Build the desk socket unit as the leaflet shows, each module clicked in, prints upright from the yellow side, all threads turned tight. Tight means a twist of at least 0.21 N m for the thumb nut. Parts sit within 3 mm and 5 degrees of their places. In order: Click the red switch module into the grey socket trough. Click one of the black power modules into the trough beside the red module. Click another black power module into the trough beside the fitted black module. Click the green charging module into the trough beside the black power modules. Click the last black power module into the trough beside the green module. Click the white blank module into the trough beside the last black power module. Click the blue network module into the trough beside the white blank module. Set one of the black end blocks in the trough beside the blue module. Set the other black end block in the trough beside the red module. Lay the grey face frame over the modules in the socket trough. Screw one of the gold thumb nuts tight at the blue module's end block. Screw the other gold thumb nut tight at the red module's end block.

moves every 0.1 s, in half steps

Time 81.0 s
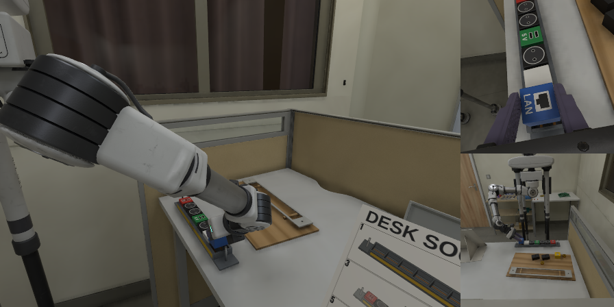C517 R490604401464565567588500547041e459510313

R502524500
R500526500
R500526500
R498530500
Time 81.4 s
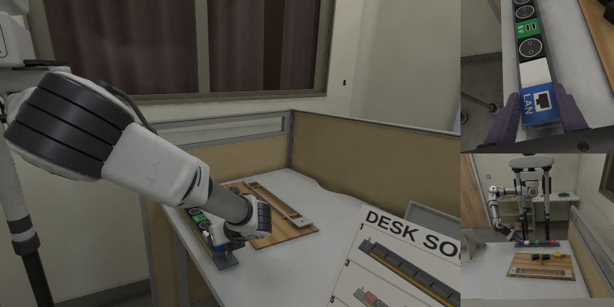C517 R490609401465565567588500547041e460514313

R498532500e507516505
R498528500e507516505
R498524500e505510503
R498520500e502506502
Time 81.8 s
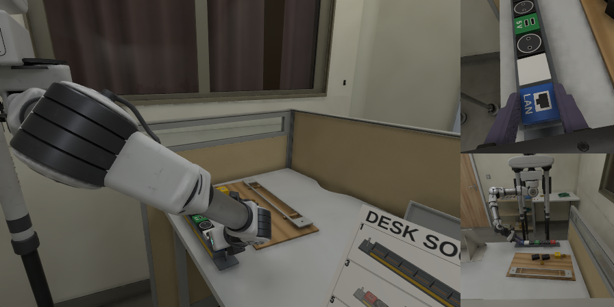C517 R490611401464565568588500547041e461516313

Re502506502
hold
hold
R498508500
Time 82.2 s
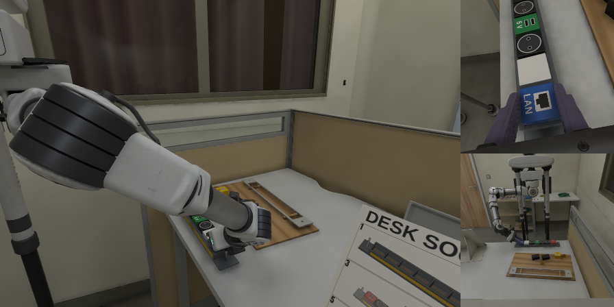C517 R490611401464564568588500547041e461516313

R498498500
R498496500
hold
hold
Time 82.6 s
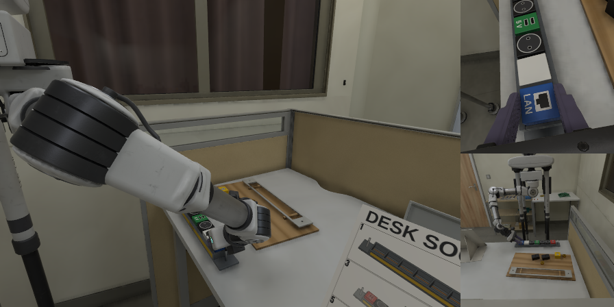C517 R490611401465566567588500547041e460515313

R498500500500500502513
R498506500
hold
hold
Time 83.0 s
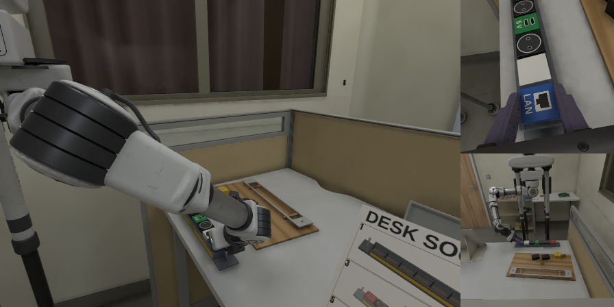C517 R490611401465565567588500547045e461516313

hold
hold
hold
hold
R502490500
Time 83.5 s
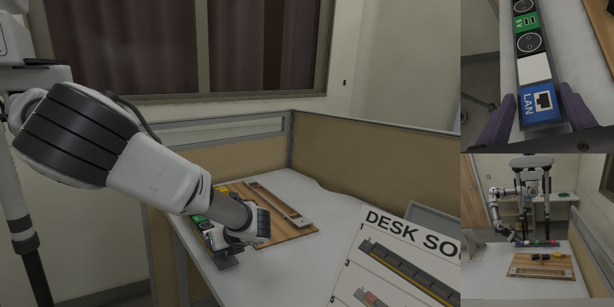C517 R490611401464565567588500547054e461516313

R502478500500502498500
R501464506498504498500
R503458516496508501516e501456508
R508470533492518501500e509454517
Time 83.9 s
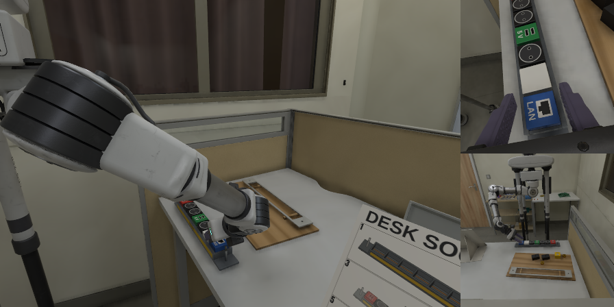C517 R490605402467566567590501544054e460510313

R513488548488526500500
R515498556488530500500
R516502560488534500500
R516504562487536498500
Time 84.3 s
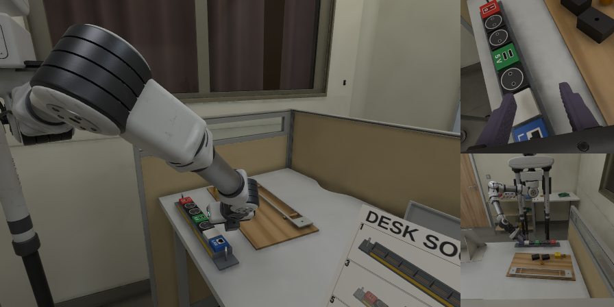C517 R493603414481572567597504524054e465502320

R516502564487536498500
R516502562490536500500
R518502562492536500500
R516502560494536499500
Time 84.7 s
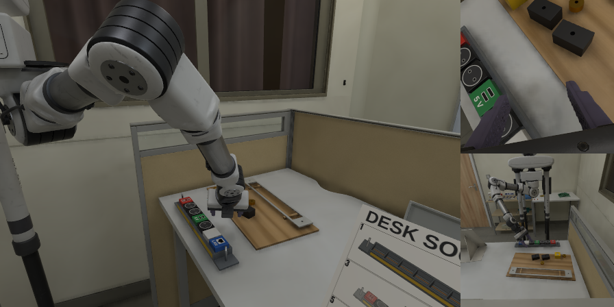C517 R497604427498577564600505497070e473493333

R516500562493536497500
R518500562493538497500
R517502560495538497500
R517502560497538496500e524480593
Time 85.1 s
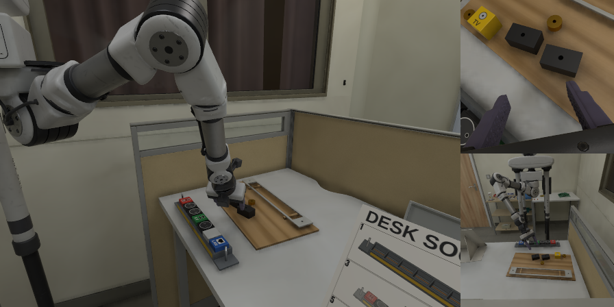C517 R500604440516579559595503470070e479485353

R516500562499536496500e522492581
R516500562499536496500e519506570
R516500562499538496500e519518559
R516500562501538496500e521534547
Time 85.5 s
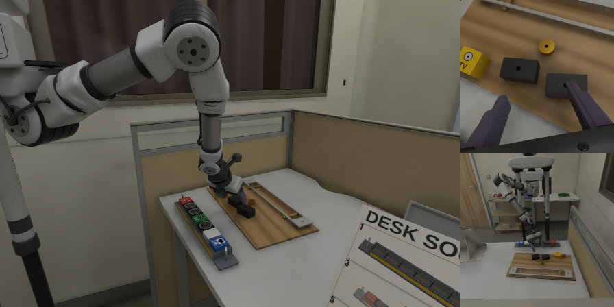C517 R504604454533578553584501446070e484486368

R516500560503536495500e523548534
R515500556505534495500e523560524
R514498552505530495500e520560521
R511498539503522495500e514548520
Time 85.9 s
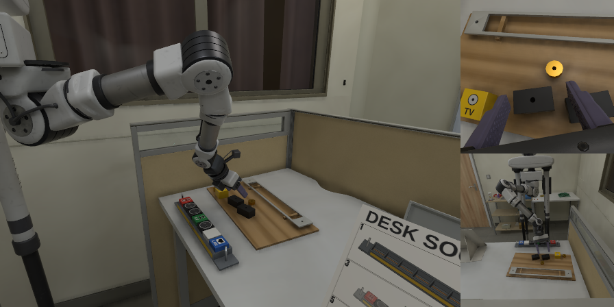C517 R507604465548576545568500427070e488497374

R504500524501514496500e510534508
R502500510502506498500e504520501
hold
hold
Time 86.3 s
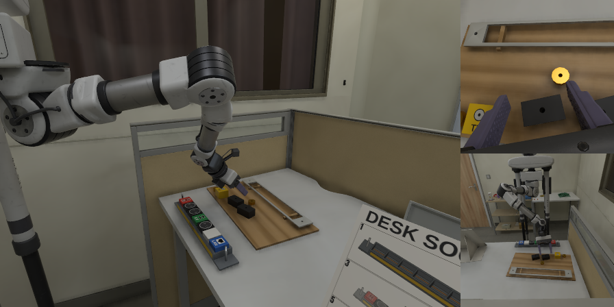C517 R507604469552574542563500423070e489502376

hold
R497512496500500500494
R495526495
R493534495
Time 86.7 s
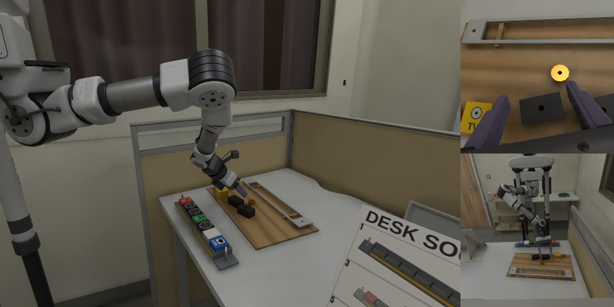C517 R507606468552574542563500423070e490504376

R491532496
R493524497
R498514498
R500506500
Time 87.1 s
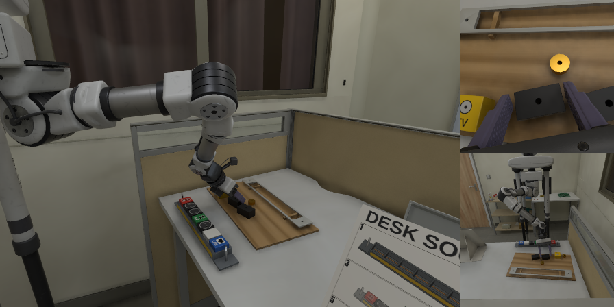C517 R506611467552574542563500423064e490509376

hold
hold
R500500500500500500485
hold
R500502500
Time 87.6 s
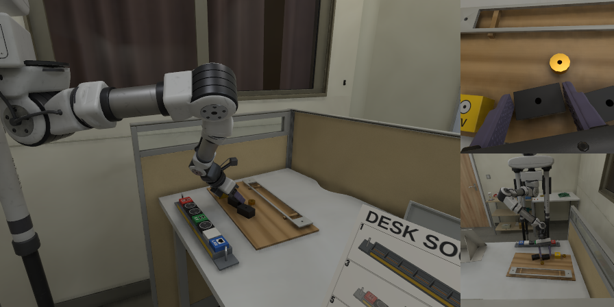C517 R506611467552574542563500423057e490509376

hold
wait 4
R500490500
R500474498
R500454492500496500500e492460479
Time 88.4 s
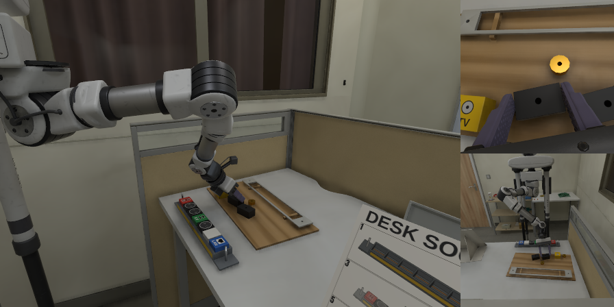C517 R506609467552574542563500423057e490507375

R499440482500488500500e488460447
R495446464500478500500e482468418
R494464446502470500500e475478401
R492482434502464500500e469478400
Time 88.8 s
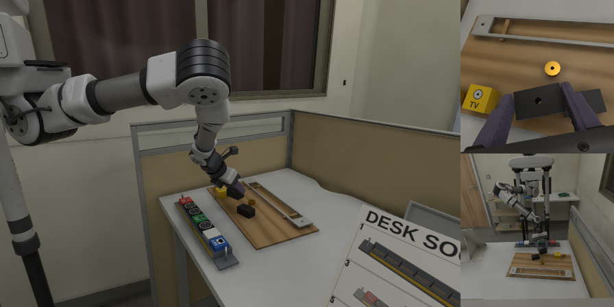C517 R505599460545574549574500432057e487500360

R490494429502462500500
R490500425500460500500
R490502425500460502500
R490498425500460502500
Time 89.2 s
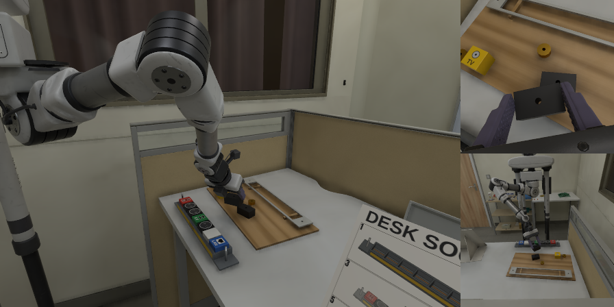C517 R503598445530574560590500456057e479493343

R489498423500460500500
R487500423502460500500
R487500423502460502500
R489500423500460502500
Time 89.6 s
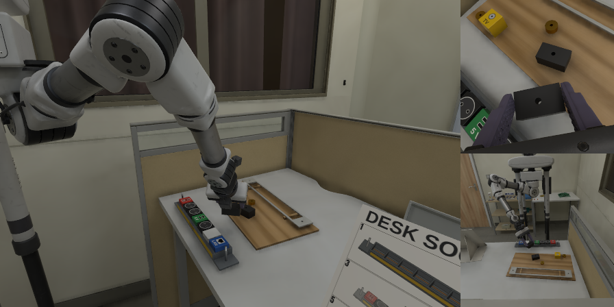C517 R500598428511574567599500484057e471488333

R489500421500460500500
R487500421500460500500e472508461
R487500421500460502500e471522453
R489500421500460502500e471530453
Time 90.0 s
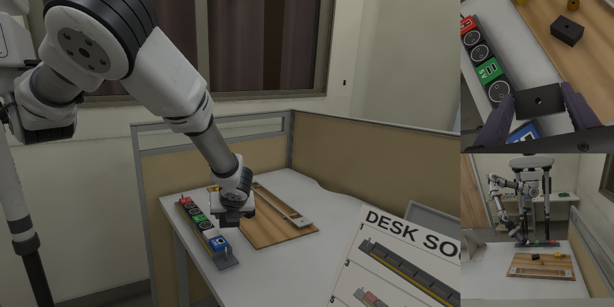C517 R498598411491574567599500513057e464489325

R489502423500460500500e473536454
R490500427500462500500e473542456
R491500432500466500500e476542462
R495500450500474500500e483534473
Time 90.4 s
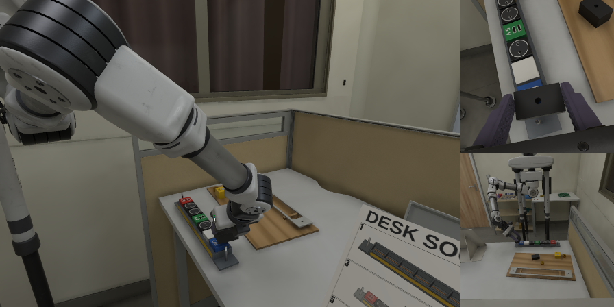C517 R496598395473574562592500539057e458497315

R496500470500484500500e491520485
R497500486e497510494
R499500496e500506498
hold
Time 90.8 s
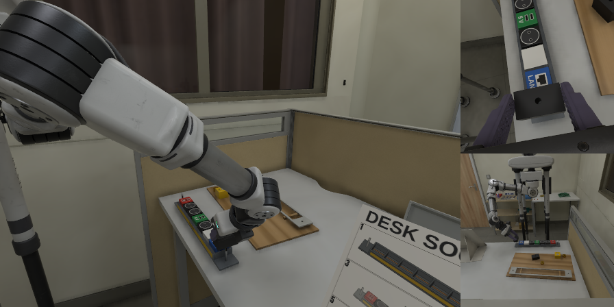C517 R495598391469574559589500546057e457499313

R500500500500500500500
hold
R500500500500498500500
R502502500
R502504500
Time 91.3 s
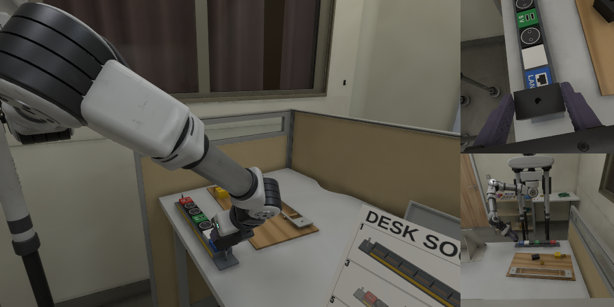C517 R495599391468574559588500547057e457500313

R502506500
R500508500
R500510500
R500512500
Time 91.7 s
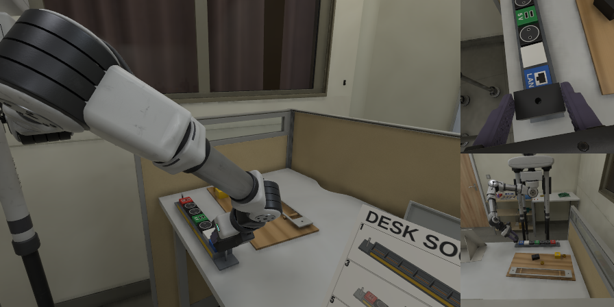C517 R496600391468574559588500547057e458501313

R500514500
hold
hold
hold
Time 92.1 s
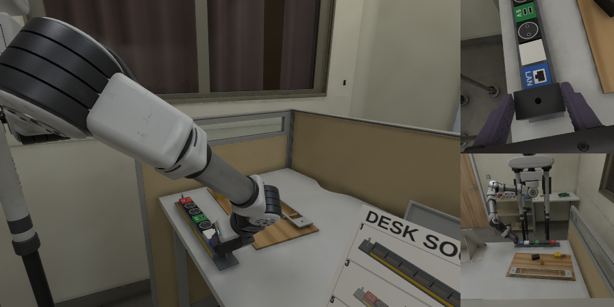C517 R496602391468574559588500547057e458502313

R500510500
R500522500
R500530500
R500530500
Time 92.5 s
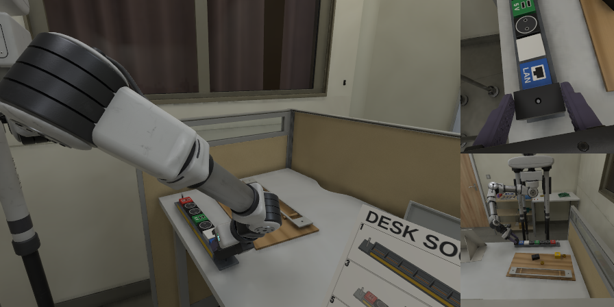C517 R496607391468574559588501547057e459505313

R500526500
R500524500
R500520500
R500518500
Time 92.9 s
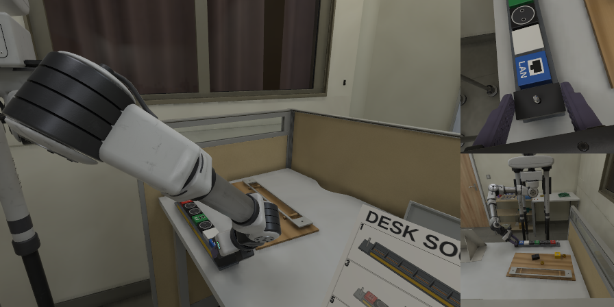C517 R496611391468574559588500547057e460509314

hold
hold
R500506500498500502513
hold
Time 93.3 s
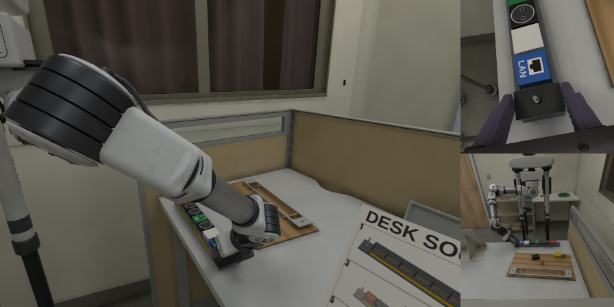C517 R496612391468574559588500547057e460510314

R500504500
R500504500500500500500
R500504500
hold
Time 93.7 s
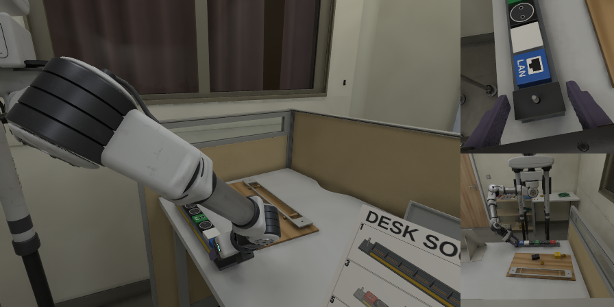C517 R496612391468574559588500547070e460510314

hold
hold
R500488500
R500476500
R503466506498504500500
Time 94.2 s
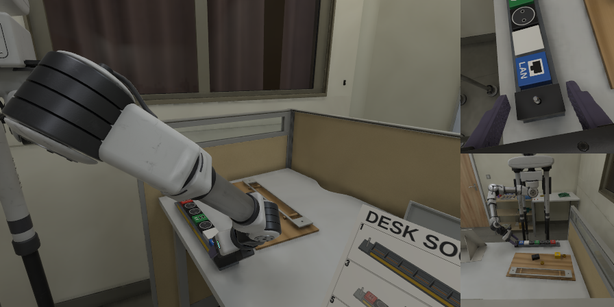C517 R496610391468574559588500547070e460509313

R505462515498510498500e497458507
R510472533496520499500e500462508
R515486546496528499500e507472513
R517498556495532497500
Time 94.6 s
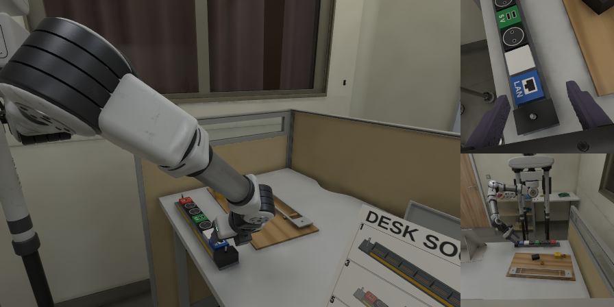C517 R498604397477576561594501535070e460502315

R519500559495536497500
R520500561495538497500
R520500561497538496500
R518502562499538496500
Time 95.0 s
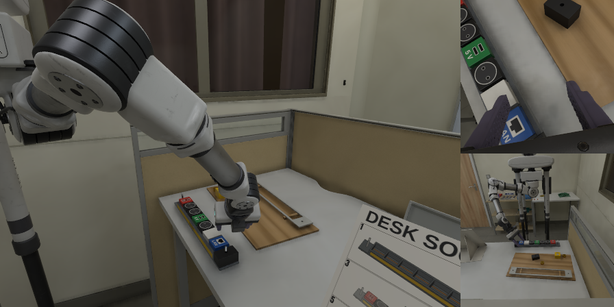C517 R502604410495578562600499509070e465496322

R519500559502538498500
R519500559502538498500
R521500559501538496500
R520500561504538497500
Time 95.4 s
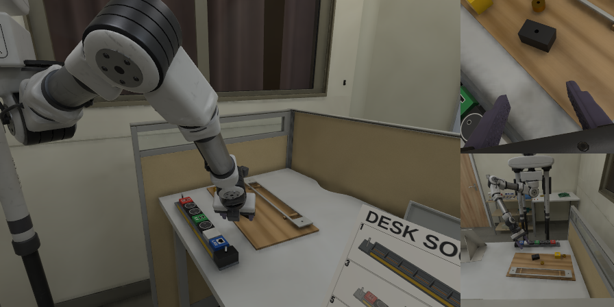C517 R506604423514577562598497481070e472491333

R519498559506538497500
R519498559507538497500
R519498559507538495500e530512551
R520498561509536496500e527532536
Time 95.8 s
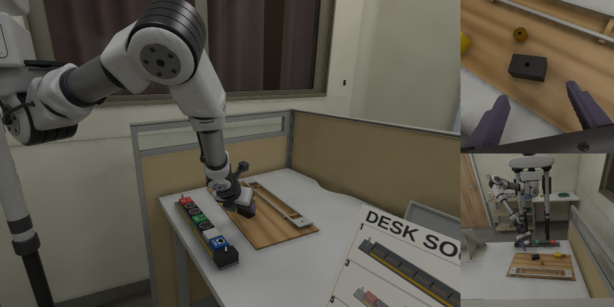C517 R510604436533573560589497455070e479491345

R519500559511536496500e526550521
R519500555511534496500e525562514
R516500550509530496500e521568512
R511500537507522497500
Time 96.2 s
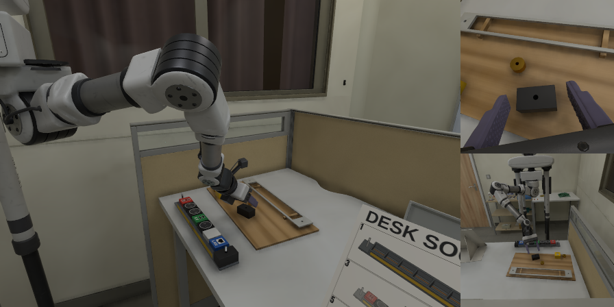C517 R514604447549568555575500434070e484502349

R506502523506514497500
R504500511
hold
hold
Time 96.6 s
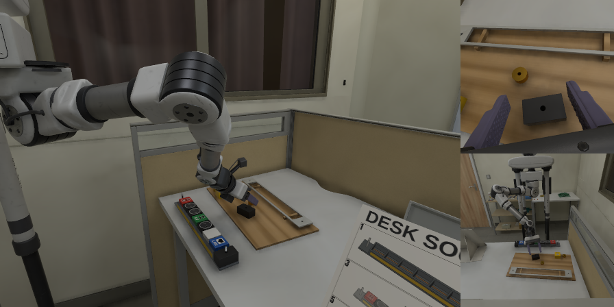C517 R515604451553566554571500430070e485506351

hold
R500512498500502500500
R500524498500504500500
R500532498500504498500
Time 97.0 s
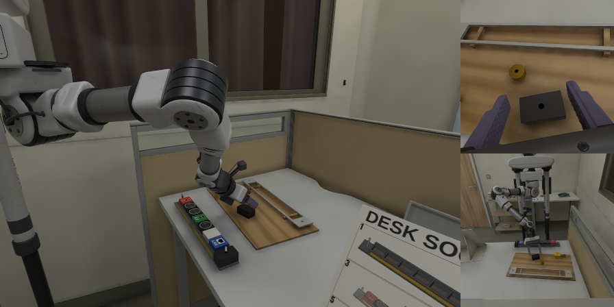C517 R515607450554566553570500428070e485509351

R500532498500504498500
R500524500
R500514500
hold
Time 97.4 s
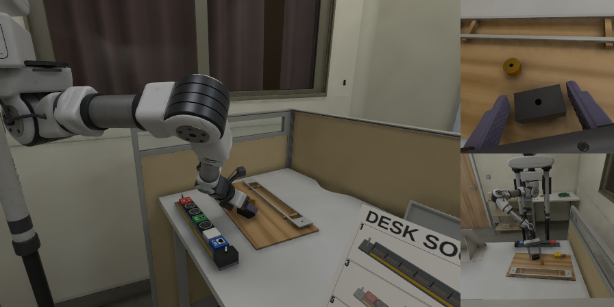C517 R515612450555566552569500427070e486514351

hold
R498500500500500500479
hold
R500502500
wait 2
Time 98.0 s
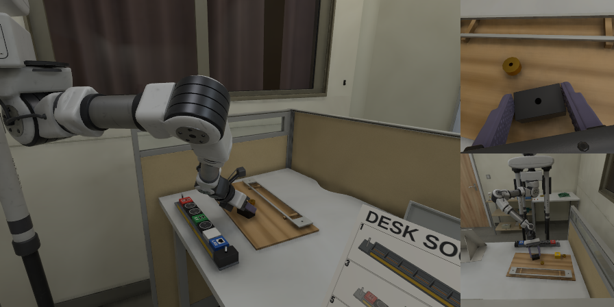C517 R515612450555566552569500427057e486515351

hold
hold
hold
R500488500
R498474500
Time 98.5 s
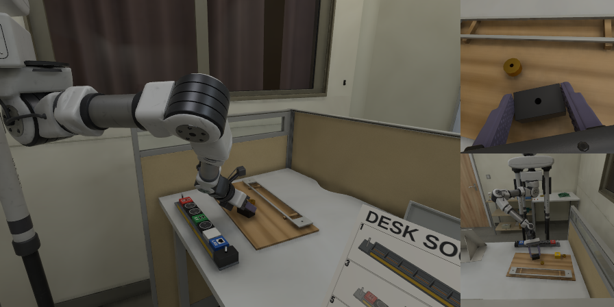C517 R515610450555565552569500427057e486514351

R487454498500496500500
R473442497500490500500
R448446496502480500490
R427462493502472500500
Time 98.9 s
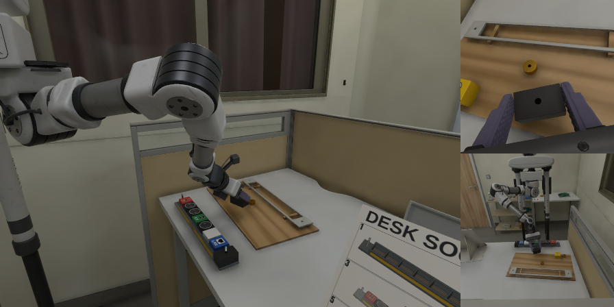C517 R507600449550565557576500435057e484504348

R416480496500466500500
R410494499500462500500
R411500503500462502500
R416500506502462502500
